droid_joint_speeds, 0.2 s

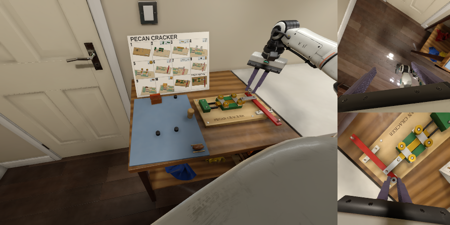R joints 79 79 -71 59 -96 96 50, 398 -668 65, 0 0 -100, 94 33 0, 23. L joints 145 73 -123 118 113 -102 62, 347 349 190, 0 0 -100, 33 -94 0, 128. Torso joints 325. Base. Head -29 46. Camera 140 -40 446, 61 -34 -72, -49 -87 0

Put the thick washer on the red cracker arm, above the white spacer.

[-0.08, 0.01, -0.02, 0.00, 0.04, -0.09, 0.00, 0.93, 0.00, 0.00, 0.00, 0.00, 0.00, 0.00, 0.00, 0.00, 0.000, 0.000, 0.000, 0.00, 0.00, 0.00]
